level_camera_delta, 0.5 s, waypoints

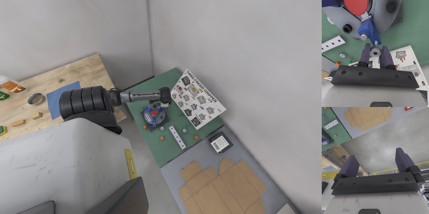R 288 221 -389, 0 100 0, 34 0 -94, 94. L 29 777 358, 0 100 0, 5 0 100, 27. Base. Head 70 66. Camera 918, 0 91 41, 100 0 0

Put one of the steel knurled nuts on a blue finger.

R500500500 L497505503501493500487 B500500500
